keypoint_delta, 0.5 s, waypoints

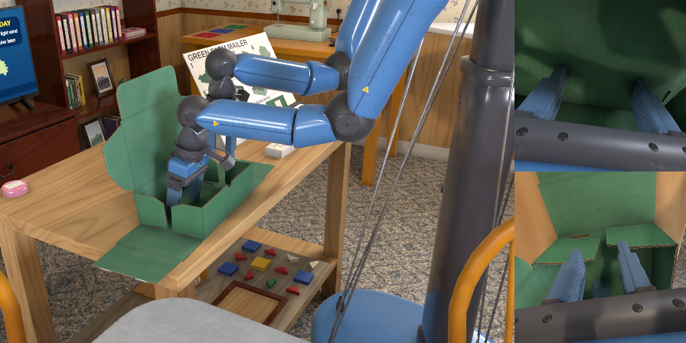R -92 497 1165, -5 100 1, 91 5 -40, 41. L -171 562 1043, -18 98 8, -41 0 -91, 80. Base. Camera 1343, 0 42 91, 100 1 0

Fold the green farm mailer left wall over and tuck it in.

R496513502515503495506498499 L488409454546502561484502423 B500500500
